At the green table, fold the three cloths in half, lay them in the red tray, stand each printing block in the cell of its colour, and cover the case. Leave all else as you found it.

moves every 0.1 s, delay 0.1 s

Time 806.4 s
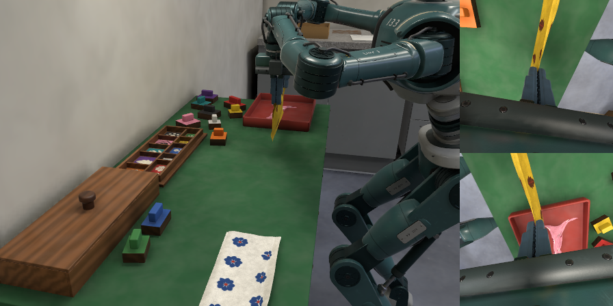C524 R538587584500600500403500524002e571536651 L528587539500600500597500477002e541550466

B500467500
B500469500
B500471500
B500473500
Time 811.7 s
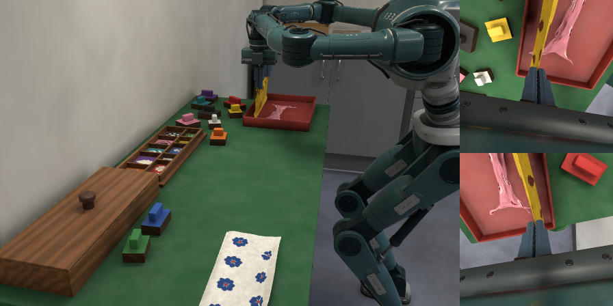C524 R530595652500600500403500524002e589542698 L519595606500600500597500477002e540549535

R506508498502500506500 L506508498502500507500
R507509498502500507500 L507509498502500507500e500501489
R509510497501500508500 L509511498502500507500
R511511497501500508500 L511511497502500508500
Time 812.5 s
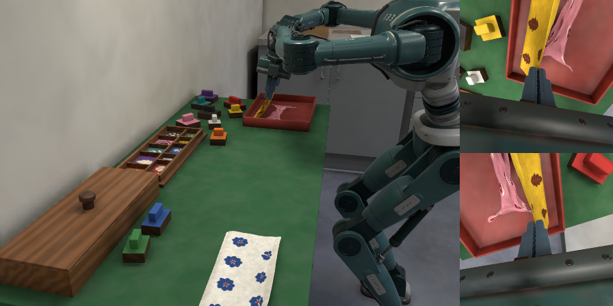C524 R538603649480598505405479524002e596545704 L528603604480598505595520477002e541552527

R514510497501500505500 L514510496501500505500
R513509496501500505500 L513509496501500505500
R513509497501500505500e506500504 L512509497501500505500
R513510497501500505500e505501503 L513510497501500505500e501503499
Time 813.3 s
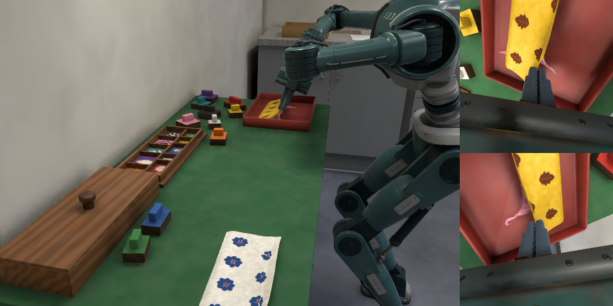C524 R550612646466594508409465523002e602549708 L539612601466593509591535478002e542556524

R515511497501500504500 L515511496500500504500
R514511497501500503500 L514511497500500504500
R512510497501500503500 L512510497501500503500
R510509497501500503500 L511509498501500503500
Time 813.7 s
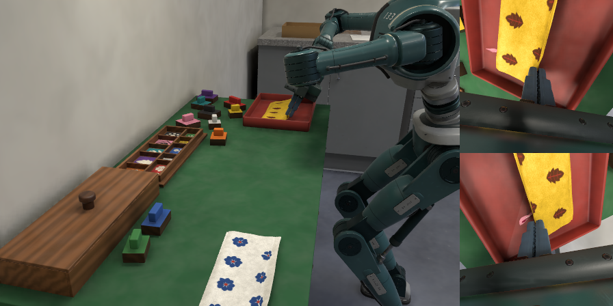C524 R555616645461592510411460523002e603552709 L544616600461592509589540479002e542560524

R509507498 L509507498
R508505498500500502500 L507506498500500502500
R504503499
hold
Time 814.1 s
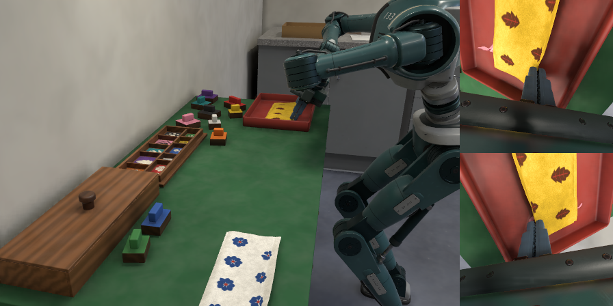C524 R559619644457590510413456522002e604555709 L548620599457590510587544479002e542562525

L500500500
hold
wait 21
R500500500501500500505 L500500500500500500514
L500499500500500500505
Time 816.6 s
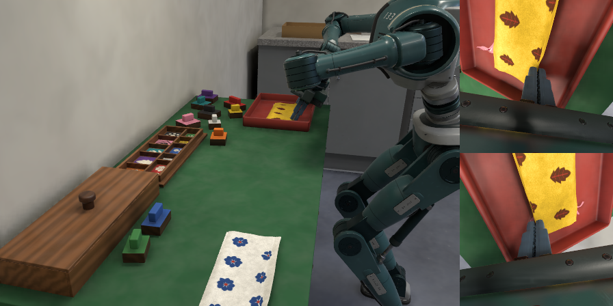C524 R559619644457590510413456522002e604556709 L549620599457590510587544479002e543563525

R500499500500500500506 L500499500500500500503
R500498500 L500499500
R500497500500500500508 L501497500500500500507
R501495500500500499500 L501495500500500499500
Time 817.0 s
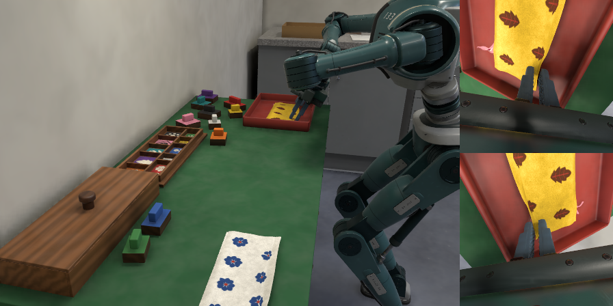C524 R559619644457590511413456522009e604555709 L549619599457590510587544479010e542562525

R502491499499500498505 L503491500500500498505
R504485499499500497500 L504486499499500497500
R504482499499500494500 L504482499498500494500
R502480500498500489500 L501480499497500489500
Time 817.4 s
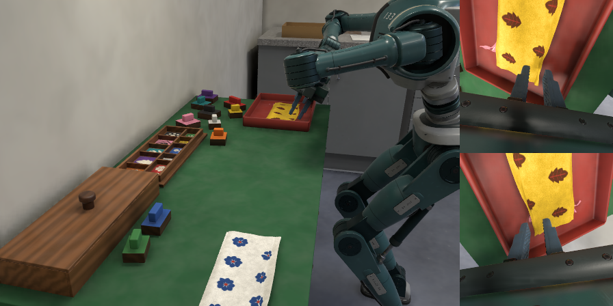C524 R560615644460591510412459522022e604553709 L550616599460591510589541479022e542561525

R499479501497500485500 L499478500496500485500
R498478501496500484500 L499477500496500484500
R499478497496500484503 L499477497496500484503
R499479490496500484500e486486490 L499479490496500485500e501495497
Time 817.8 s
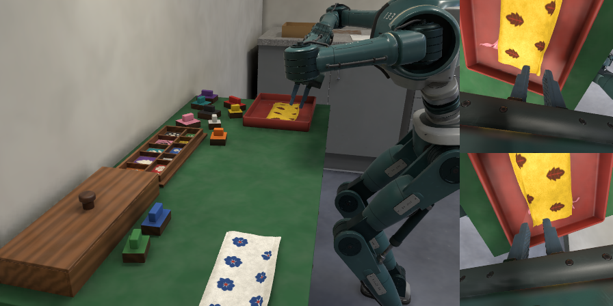C524 R560606644478597506406477524022e603547709 L550606599478597505595523477022e541556524

R499483485497500486495 L499483485497500487495e501492488
R499487484497500490500 L499487484498500489500e501490484
R499491487498500493500 L498491487498500493500e501493487
L499496494499500497500
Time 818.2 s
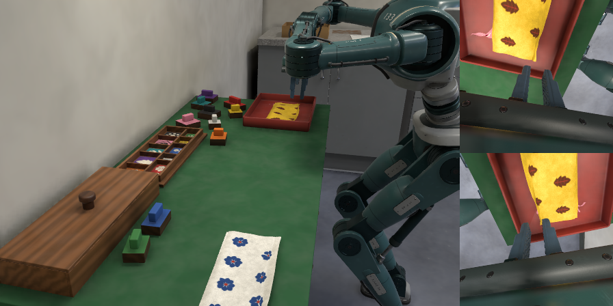C524 R560599639497600501403497524020e597543705 L550599594497600501597503477020e542552519

R499499498
hold
hold
hold
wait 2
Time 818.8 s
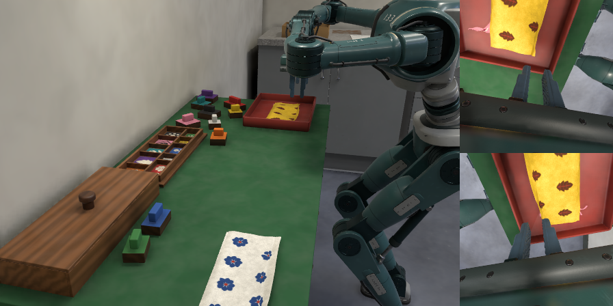C524 R560598637500600500403500524020e595543703 L549598592500600500597500477020e542552518

B500502500
B500504500
B500506500
B500508500
B500510500
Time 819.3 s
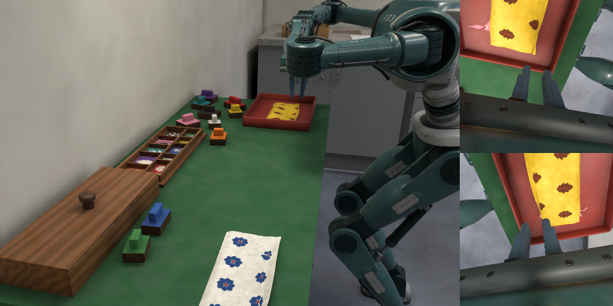C524 R560598636500600500403500524020e595543702 L549598591500600500597500477020e542552516

B500512500
B500514500
B500516500
B500518500
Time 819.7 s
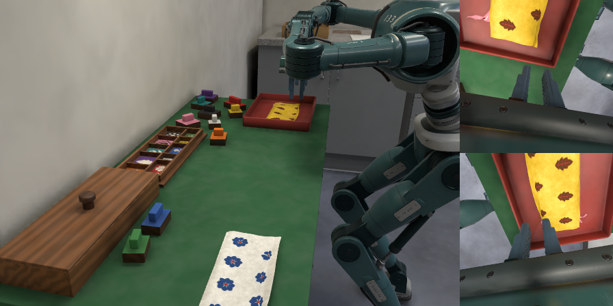C524 R559598632500600500403500524020e594543697 L548598587500600500597500477020e540552512

B500520500
B500522501
B500523501
B500525500
